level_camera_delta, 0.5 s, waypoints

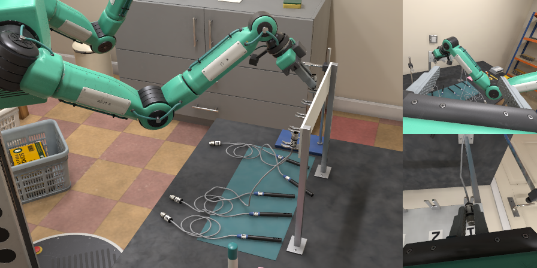R 276 725 1328, 65 75 -12, 18 -1 98, 15. L -129 522 1637, 46 7 -88, -89 -2 -46, 110. Camera 1052, -2 56 83, 100 4 0

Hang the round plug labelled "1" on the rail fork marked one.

R509507496500500501485 L500500500500500500500
